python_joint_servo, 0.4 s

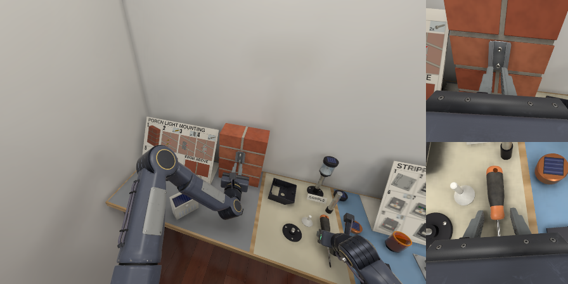R joints 69 96 86 113 43 -75 43, 541 -280 20, 61 0 -79, 0 -100 0, 48. L joints 11 64 25 103 5 -79 -44, 662 120 164, 100 9 0, 9 -100 -1, 14. Torso joints 517. Base. Camera 56 28 747, 76 27 -59, 33 -94 0
right.servo_j([1.209, 1.671, 1.506, 1.977, 0.750, -1.307, 0.755])
right.gripper.move(0.048)
left.servo_j([0.184, 1.118, 0.434, 1.802, 0.082, -1.376, -0.764])
left.gripper.move(0.014)
torso.move(0.517)
base.move(0.000, 0.000, 0.000)

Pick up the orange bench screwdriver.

right.servo_j([1.214, 1.673, 1.504, 1.978, 0.748, -1.301, 0.755])
right.gripper.move(0.000)
